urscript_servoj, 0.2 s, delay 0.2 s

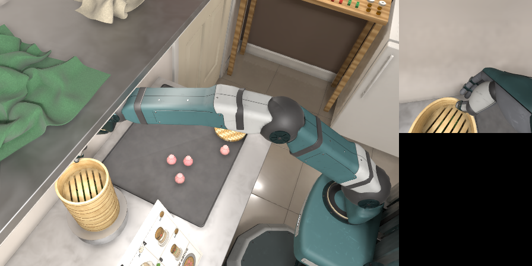R joints -20 48 54 42 61, 765 303 292, 3 57 -82, 87 -42 -26, 17, tips 15 31 124, 21 63 125, 4 63 125. Torso joints 691. Base. Camera 300 545 1016, 24 -54 -81, -87 -49 7
servoj([-0.3574, 0.8378, 0.9489, 0.7256, 1.0578])
rq_move(211)
set_thumb([0.015, 0.031, 0.124])
set_index([0.021, 0.063, 0.125])
set_middle([0.004, 0.063, 0.125])
set_torso([0.691])
set_base([0.000, 0.000, 0.0000])

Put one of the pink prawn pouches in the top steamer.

servoj([-0.3210, 0.7649, 1.0134, 0.7347, 1.0565])
set_base([0.000, 0.000, -0.0001])
